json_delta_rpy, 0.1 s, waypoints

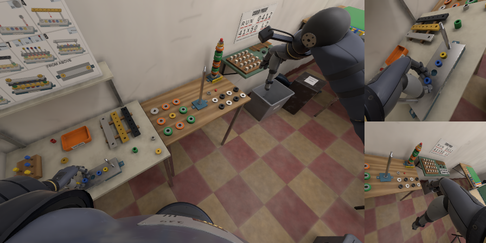R 599 -197 1188, 0 0 -100, 100 0 0, 96, tips 15 -12 123, 21 106 124, 4 106 125, -13 107 122, -28 104 102. L 202 472 837, 2 -9 -100, -98 -19 0, 22, tips 14 -27 124, 24 -64 126, 6 -64 125, -10 -42 56, -22 -42 51. Base. Camera 121 13 1521, 57 10 -82, 18 -98 0

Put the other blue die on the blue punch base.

{"right": {"position": {"x": -0.2, "y": 0.1, "z": 0.3}}, "left": {"position": {"x": 0.6, "y": 2.1, "z": 8.0}, "rotation": {"roll": 0.2, "pitch": 0.0, "yaw": 0.5}, "grip": 0.24, "thumb": {"thumb_x": 0.0, "thumb_y": -1.0, "thumb_z": 0.0}, "index": {"index_x": 0.0, "index_y": -0.1, "index_z": 0.0}, "middle": {"middle_x": 0.0, "middle_y": -1.9, "middle_z": 1.0}, "ring": {"ring_x": -0.2, "ring_y": 0.4, "ring_z": -0.1}, "little": {"little_x": 0.4, "little_y": 0.0, "little_z": -0.1}}, "base": {"forward": -1.2, "left": 0.0, "turn_left": 0.0}}
